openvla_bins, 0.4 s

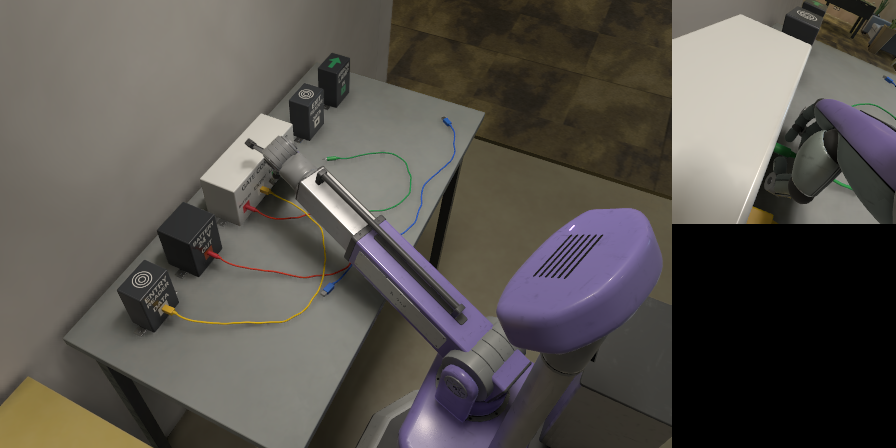R -151 -130 1588, -32 54 77, 50 -60 63, 8, tips 18 28 104, 18 68 105, 7 33 81, -8 30 73, -18 31 65. Base. Camera 1156, 0 -65 -76

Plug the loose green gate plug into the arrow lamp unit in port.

162 108 123 128 114 112 21 128 128 128 128 128 128 128 129 130 128 129 132 128 128 130 128 128 128
